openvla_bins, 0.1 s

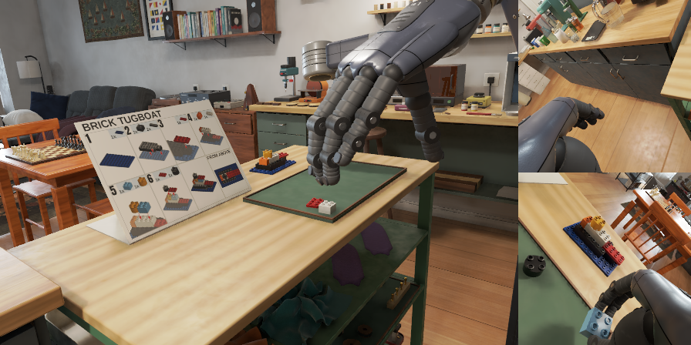R 256 -96 1384, 6 96 28, -93 -5 36, 27, tips 16 25 124, 24 67 126, 7 66 125, -9 41 57, -21 41 52. L 110 -14 374, 6 96 29, 96 -13 23, 96, tips 15 12 123, 21 -106 124, 4 -106 125, -13 -107 122, -28 -104 102. Base. Camera 396, -6 -96 -29

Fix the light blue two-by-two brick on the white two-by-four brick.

128 128 128 128 128 128 31 128 128 128 128 128 128 128 128 128 128 128 128 128 128 128 128 128 128 128 128 128 255 128 128 128 128 128 128 128 128 128 128 128 128 128 128 128 128 128 128
